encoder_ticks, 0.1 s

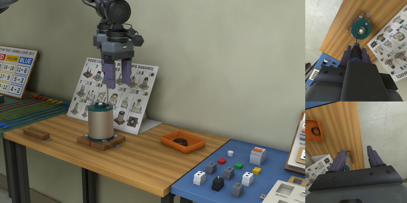R joints 122 56 -122 128 -76 10 47, 384 -276 289, 1 0 -100, -93 -37 -1, 62. L joints 127 -11 -128 91 -43 36 -27, 448 -73 295, -2 0 -100, 65 76 -1, 30. Torso joints 496. Base. Camera -109 -1184 514, 54 80 -27, 83 -56 1
3436,2682,661,3508,1189,2166,2586,62,3488,1928,586,3087,1558,2458,1744,30,496,0,0,2048

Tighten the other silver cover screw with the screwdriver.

3435,2682,661,3508,1189,2165,2586,62,3492,1922,582,3093,1563,2450,1418,1,496,0,0,2048
